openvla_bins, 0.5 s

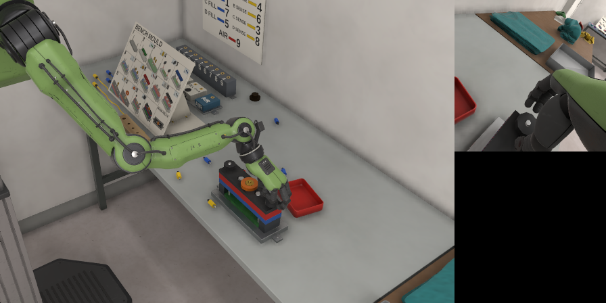R 124 128 1428, 3 75 66, 74 42 -52, 48, tips 15 15 124, 24 78 125, 6 77 125, -10 40 65. Base. Camera 1085, 2 -80 -60

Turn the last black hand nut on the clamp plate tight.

130 80 92 119 137 130 163 128 122 128 128 133 128 128 134 128 128 128 128 128 128 128
